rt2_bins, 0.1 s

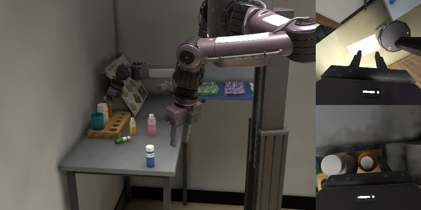R 579 -423 84, 44 -11 -89, -23 -97 0, 56. L 306 360 233, 11 -13 -98, -76 -65 0, 41. Base. Camera 440 1358 688, -7 -94 -32, -100 8 -2

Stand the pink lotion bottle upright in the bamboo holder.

0 127 128 129 128 128 128 124 128 128 128 128 128 128 160 128 128 128
